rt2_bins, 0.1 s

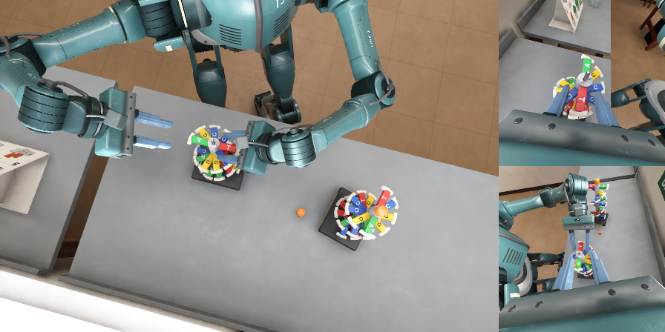R 383 -253 435, 18 70 -69, 97 -26 -2, 30. L 392 -143 266, -37 -65 -67, -87 49 0, 46. Base. Camera 618 -155 1110, -19 6 -98, 26 97 1

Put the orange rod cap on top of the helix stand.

0 128 128 128 128 128 128 186 131 134 133 129 128 128 149 128 128 128
